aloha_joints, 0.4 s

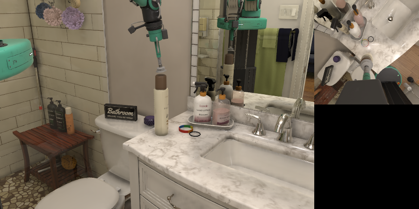R joints -33 61 -3 62 -2 51 35, 593 338 288, 16 6 -99, 0 -100 -6, 40. Torso joints 975. Camera 453 -820 547, 10 94 -33, 99 -11 -1
[-0.577, 1.059, -0.051, 1.074, -0.041, 0.891, 0.603, 1.00, 0.975]

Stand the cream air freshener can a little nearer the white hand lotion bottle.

[-0.578, 0.847, 0.002, 1.311, -0.044, 0.817, 0.608, 1.00, 0.975]
